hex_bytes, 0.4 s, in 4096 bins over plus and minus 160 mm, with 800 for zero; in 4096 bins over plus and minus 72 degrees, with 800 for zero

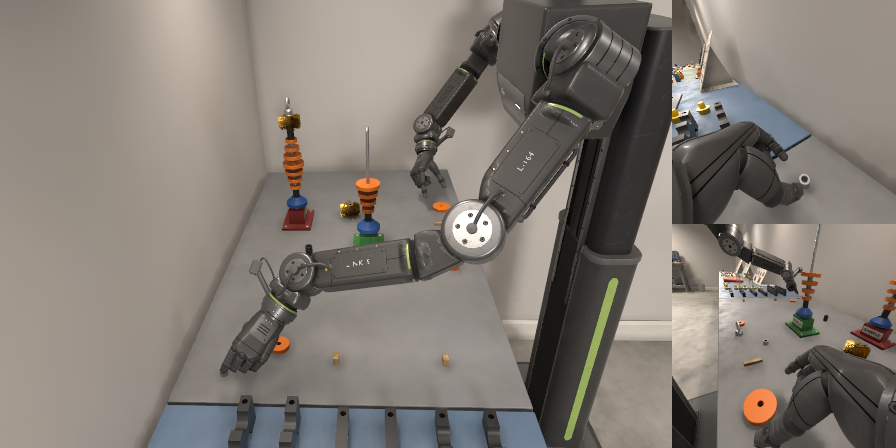R 259 610 1260, 38 82 -43, -75 0 -67, 51, tips 13 -4 104, 12 83 106, 6 36 62, -8 33 56, -18 33 50. L -213 618 620, -55 82 18, 32 0 95, 19, tips 13 -18 105, 13 -62 105, 6 -37 62, -8 -34 56, -18 -33 50. Base. Camera 663, -2 49 87, 100 4 0

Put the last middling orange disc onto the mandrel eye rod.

8008008008008008005DF8008008008008008008008008008008008008008008007DA808942800800800E3F8027C180180186D801800800800800800800800800800800800800
